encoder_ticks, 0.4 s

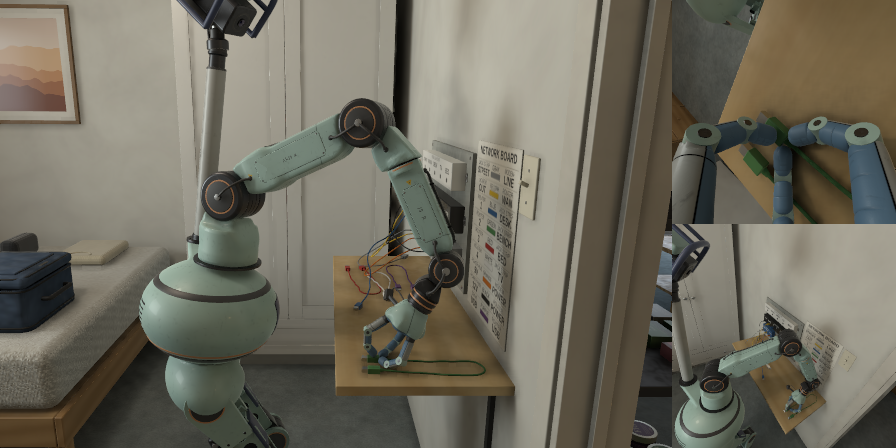R joints 40 51 97 -9 58 -15, 244 -295 806, -52 17 -84, 79 -27 -55, 14, tips 0 -16 133, 13 6 132, -12 6 133. Torso joints 285. Base. Camera -144 -1226 1344, 29 93 -23, 96 -30 1
2498,2626,3151,1948,2708,1873,14,0,-16,133,13,6,132,-12,6,133,285,0,0,2048

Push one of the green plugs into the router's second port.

2497,2635,3142,1948,2710,1874,0,0,-13,130,7,5,130,-7,5,129,285,0,0,2048
